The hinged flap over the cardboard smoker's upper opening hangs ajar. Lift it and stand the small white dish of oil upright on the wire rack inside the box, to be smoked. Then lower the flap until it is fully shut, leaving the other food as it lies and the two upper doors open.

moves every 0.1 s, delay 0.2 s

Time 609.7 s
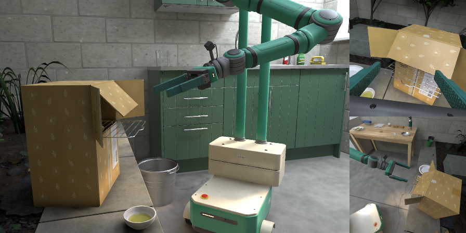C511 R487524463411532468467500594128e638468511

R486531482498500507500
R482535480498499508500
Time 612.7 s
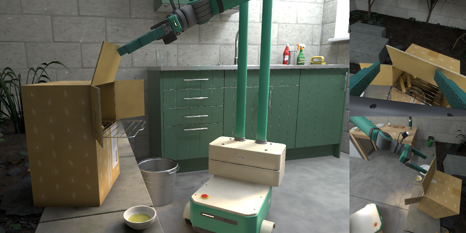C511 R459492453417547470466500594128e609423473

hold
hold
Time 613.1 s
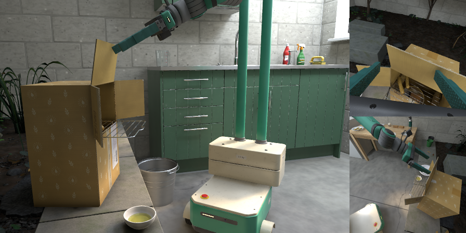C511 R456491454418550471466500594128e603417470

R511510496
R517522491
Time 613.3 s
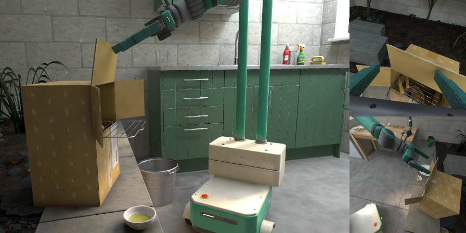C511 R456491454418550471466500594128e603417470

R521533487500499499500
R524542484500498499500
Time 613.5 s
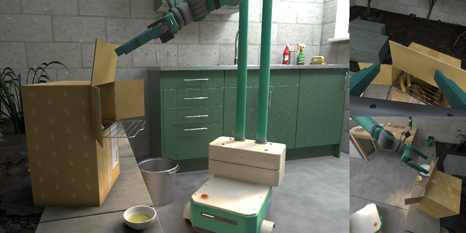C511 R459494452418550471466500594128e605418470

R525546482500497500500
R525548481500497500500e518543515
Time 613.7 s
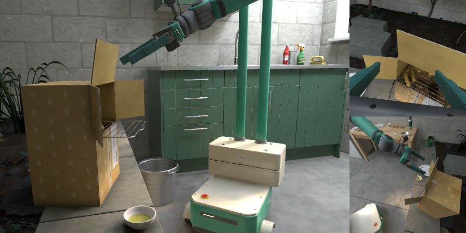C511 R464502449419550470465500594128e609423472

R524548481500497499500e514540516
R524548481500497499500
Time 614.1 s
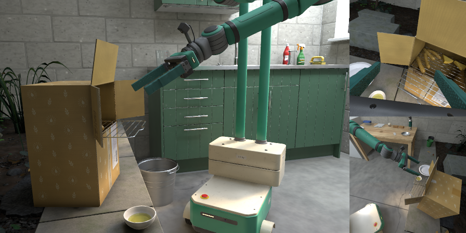C511 R474522441420551467462500592128e616441478

R521549482500497499500
R520550481500497499500
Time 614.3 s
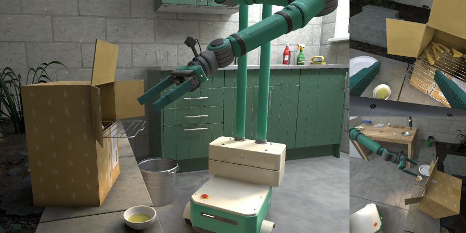C511 R479533437421551465459499591128e618449482

R517551481500496499500
R514552482500496499500
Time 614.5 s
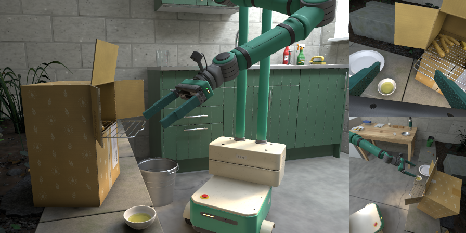C511 R484543433422551464457500590128e619456485

R511552482500496499500
R507553482500496499500
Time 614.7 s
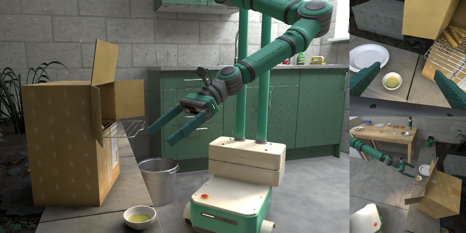C511 R487555429424552462455500589128e618465489

R503552483500497499500
R499549484500498499500
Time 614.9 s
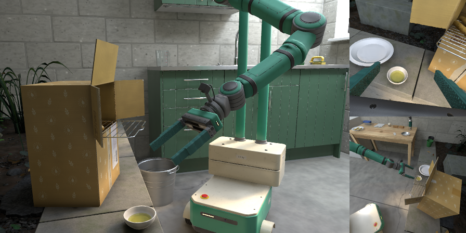C511 R489566425425552460453500588128e615474492

R496544485500498499500
R494532489
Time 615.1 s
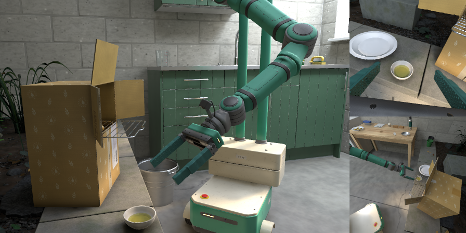C511 R490577421426553459451500587128e610483495

R494518493
R497507496
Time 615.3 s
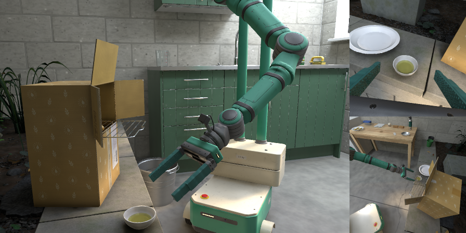C511 R489586419426553458451500587128e603490498

R499502498
hold
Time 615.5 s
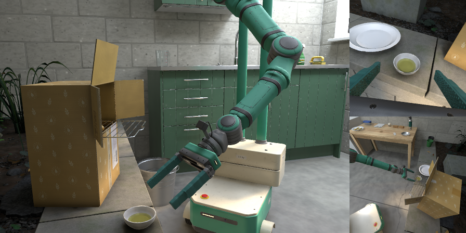C511 R487589417426553458451500587128e599493498

hold
hold
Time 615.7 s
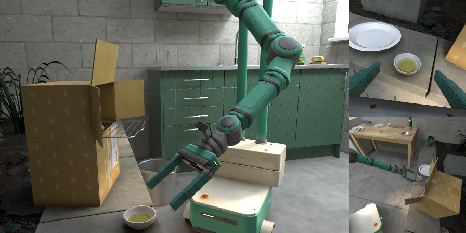C511 R487589417426553458450500587128e598494499

hold
R495503497
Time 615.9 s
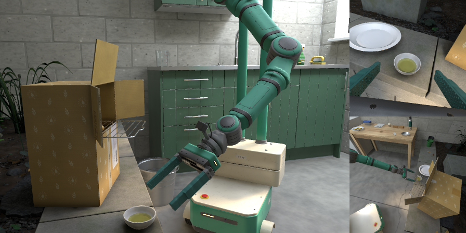C511 R487589417427553458450500587128e598494498

R489507493
R482512490
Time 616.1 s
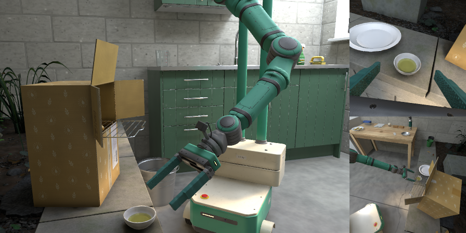C511 R487589417427553458450500587128e598494498

R477515486
R474518485
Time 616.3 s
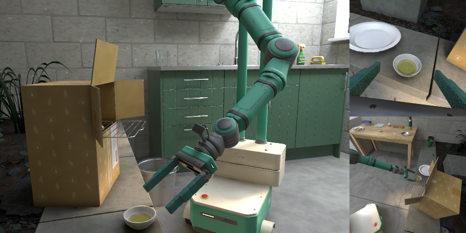C511 R484591415426553458450500587128e595495498

R476517485
R481514489e461505497
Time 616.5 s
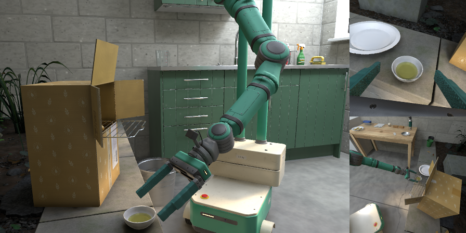C511 R479595412426553458451500587128e587497497

R487510492e471502498
R493504495
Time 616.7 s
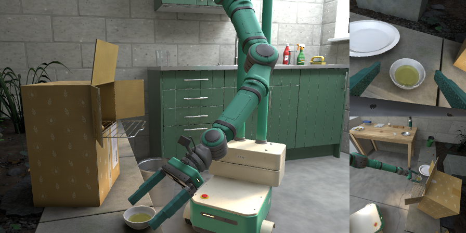C511 R474598409426553458451500587128e577499497

hold
hold
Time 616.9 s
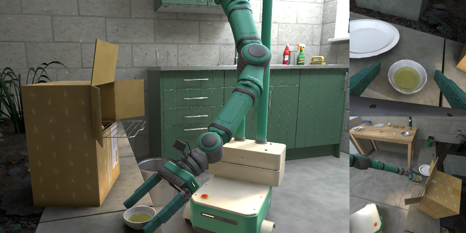C511 R471600408426553458450500587128e570500496

hold
R500500500500500500460
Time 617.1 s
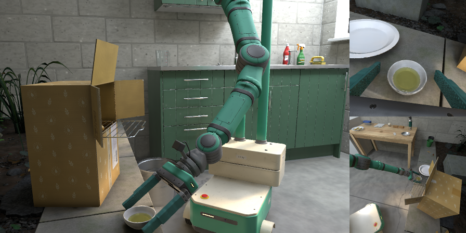C511 R471600408427553458450500587128e569500496

R501500500500500500460
R500500500500500500460
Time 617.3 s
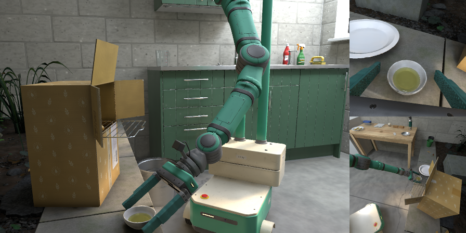C511 R471600408427553458450500587128e569500496

R500500500500500500479
hold
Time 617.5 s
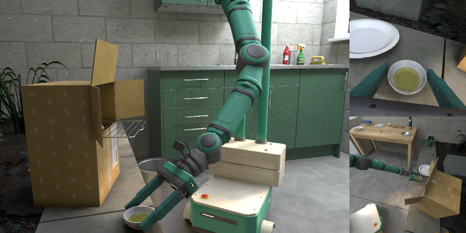C511 R471600408427553458450500587092e569500496

hold
R500499500
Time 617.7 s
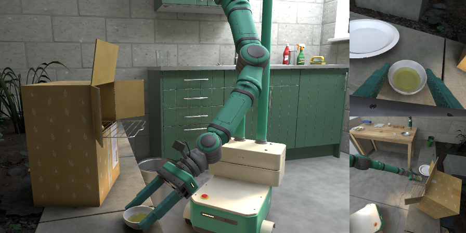C511 R471600408427553458450500587084e569500496

R501496501
R501490503
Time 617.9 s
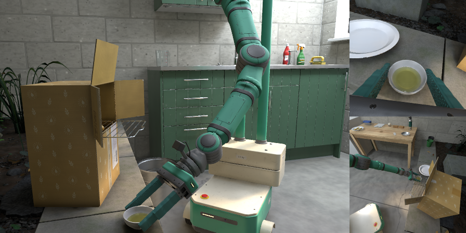C511 R471600408427553458450500587084e569500496

R503481508
R505474514500502500500
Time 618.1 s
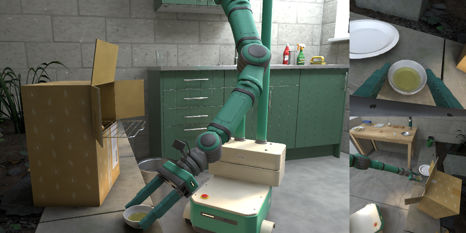C511 R472599408427553457450500587084e570500496

R509468522501505501500
R511465528501508501500
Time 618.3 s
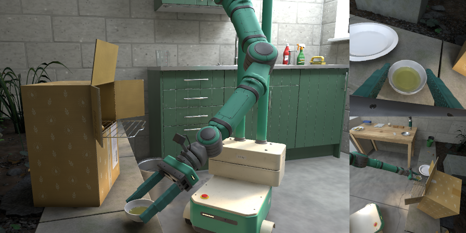C511 R472595410427553457450501587084e576498495

R513465531500511500500
R513465531500512500500
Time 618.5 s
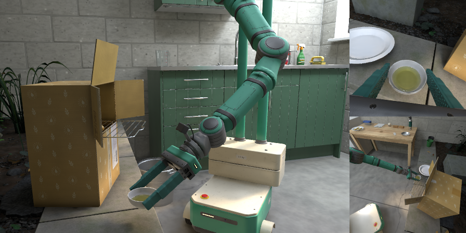C511 R474588415425553460453500588084e585494493

R513464531501512500500
R512463530501512500500
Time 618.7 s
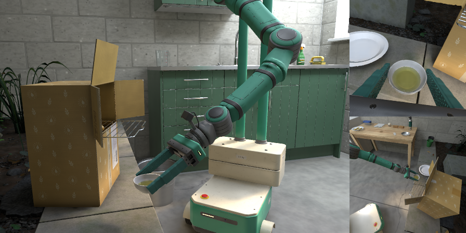C511 R477580422422553466460501592084e595487491

R511462530501512501500
R510461529500513501500
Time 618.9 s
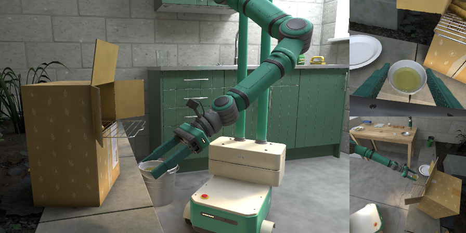C511 R479574427421553471466501594084e603479489

R508460529500512500500
R505460530500512500500
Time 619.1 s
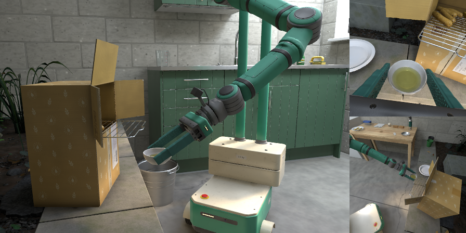C511 R483565435418553479476500597084e609471487

R499461531500512500500
R493464532500513501500
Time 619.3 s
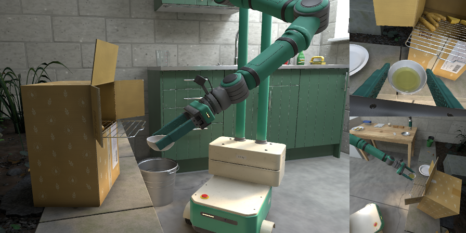C511 R485556441417553486484500599084e613463485

R484469535501512501500
R477475535501512500500
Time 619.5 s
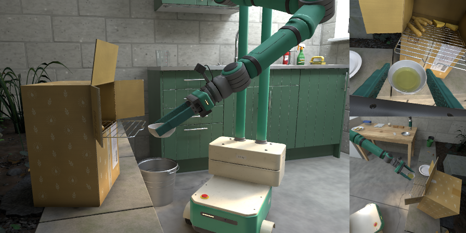C511 R484548448416553493492500600084e616454483

R469484535500511500500e477483482
R466491532500510501500e472492483
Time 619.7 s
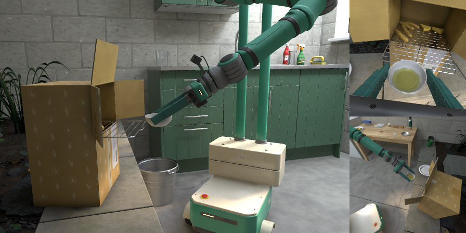C511 R481542456415553501501500600084e616448480

R467497526500506501500e474500487
R471500519500503500500e477504490
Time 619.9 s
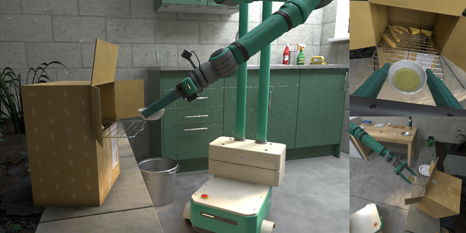C511 R474539463416553507509500600084e611444476

R478501512
R486501506
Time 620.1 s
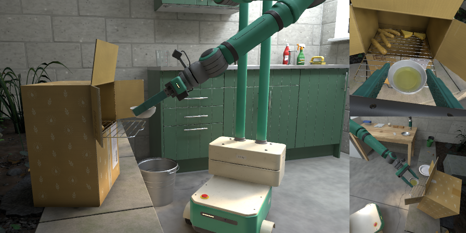C511 R467539468416553511512500599084e605444473

hold
hold
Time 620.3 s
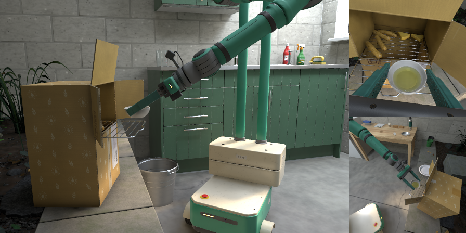C511 R463539470416553511513500599084e601445472

hold
hold
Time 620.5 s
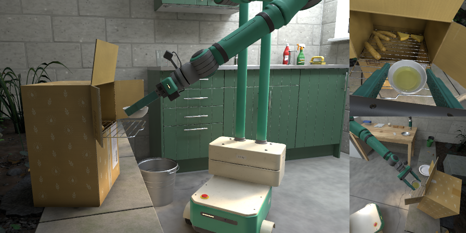C511 R462540471416553511513500599084e600445471

hold
hold
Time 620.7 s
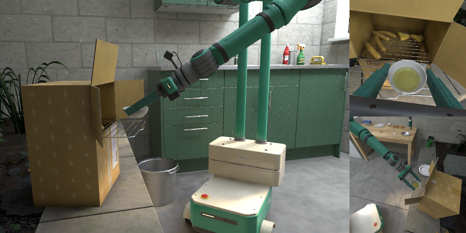C511 R462539471416553511513500599084e600445472

hold
R495500500
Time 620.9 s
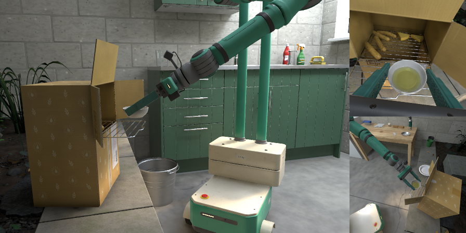C511 R462539471416553511513500599084e600445472

R489501501
R481502502
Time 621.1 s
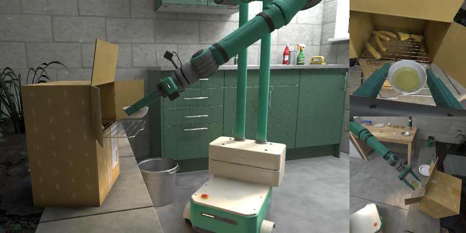C511 R462539470416553511513500599084e600445472

R474502502
R467503503
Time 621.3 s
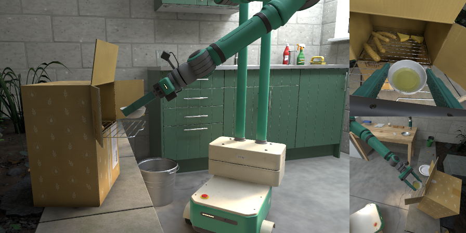C511 R459540471416553511513500599084e598446471

R464504503
R463504503
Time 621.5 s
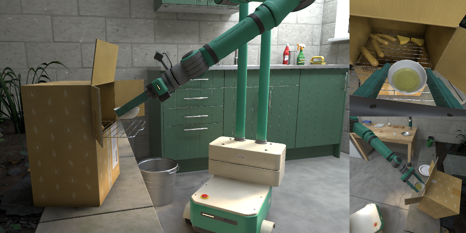C511 R453540471416553511513500599084e593447469

R464503503
R467503503
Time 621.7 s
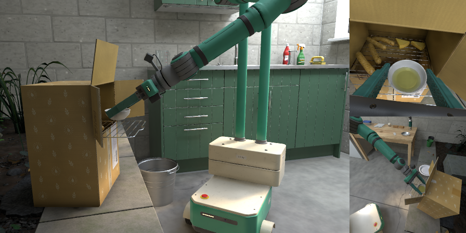C511 R445541472416553511513500599084e586448468

R471504502
R475504502
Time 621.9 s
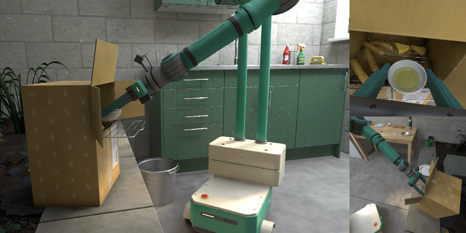C511 R437542473416553511513500599084e579449466

R479503502
R483504501
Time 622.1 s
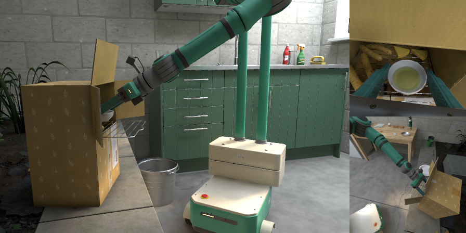C511 R431543473416553511513500599084e572451466

R487505501
R493506501
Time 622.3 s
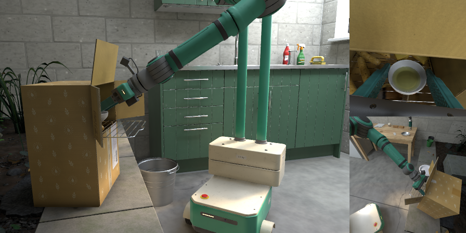C511 R428544474416553511513500599084e568452466

R498506500
hold
